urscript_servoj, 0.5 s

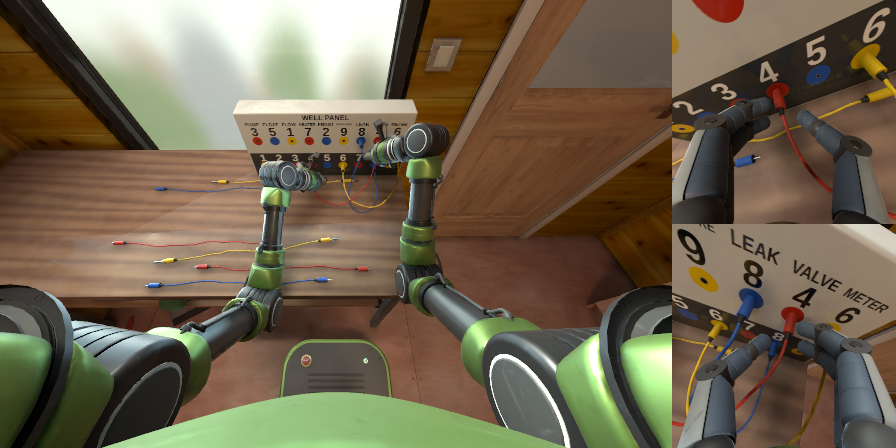R joints -3 29 114 35 -103 67, 706 -136 177, 84 1 -54, 25 -89 38, 29, tips 0 -24 146, 12 22 147, -12 22 147. L joints -9 20 108 29 -87 63, 703 87 75, 84 0 -54, -24 -89 -38, 29, tips 0 23 145, 12 -22 146, -12 -22 147. Torso joints 445. Base. Head 0 56. Camera 106 0 638, 55 0 -83, 0 -100 0
servoj([-0.0441, 0.5068, 1.9827, 0.6051, -1.7893, 1.1657]) # right
rq_move(197) # right
set_thumb([0.000, -0.024, 0.146]) # right
set_index([0.012, 0.022, 0.147]) # right
set_middle([-0.012, 0.022, 0.147]) # right
servoj([-0.1570, 0.3405, 1.8852, 0.5097, -1.5191, 1.1023]) # left
rq_move(197) # left
set_thumb([0.000, 0.023, 0.145]) # left
set_index([0.012, -0.022, 0.146]) # left
set_middle([-0.012, -0.022, 0.147]) # left
set_torso([0.445])
set_base([0.000, 0.000, 0.0000])
set_head([0.0010, 0.9805])

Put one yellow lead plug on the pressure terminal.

servoj([-0.2913, 0.5185, 2.1362, 0.3328, -1.8809, 1.4919]) # right
set_index([0.012, 0.023, 0.147]) # right
set_middle([-0.012, 0.023, 0.146]) # right
servoj([-0.2392, 0.2449, 2.3278, 0.3550, -1.7515, 1.3833]) # left
set_thumb([0.000, 0.024, 0.145]) # left
set_index([0.012, -0.023, 0.147]) # left
set_middle([-0.012, -0.023, 0.147]) # left
set_base([0.000, 0.000, 0.0002])
